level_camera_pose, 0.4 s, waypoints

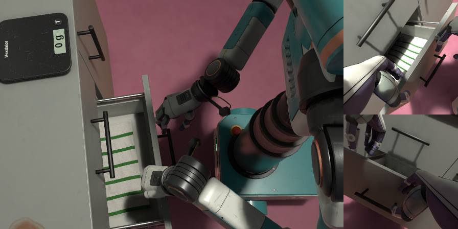R 4 973 290, -16 92 -35, -96 -24 -17, 39, tips 15 20 122, 21 75 123, 4 74 123, -12 76 120, -28 77 107. L -13 909 128, 26 96 -4, 95 -27 -18, 39, tips 15 -20 122, 21 -73 123, 4 -75 123, -12 -76 120, -28 -78 107. Camera 1497, 0 95 32, 100 0 0
R501743323484592465404476483039t500500500i500500500m500500500r500500500l500500500 L497727282526596496595473482039t500500500i500500500m500500500r500500500l500500500

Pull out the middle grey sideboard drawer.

R494730339492594467402485483040m500501501 L497727282526596496595473482041t500501500i500498500m500499500
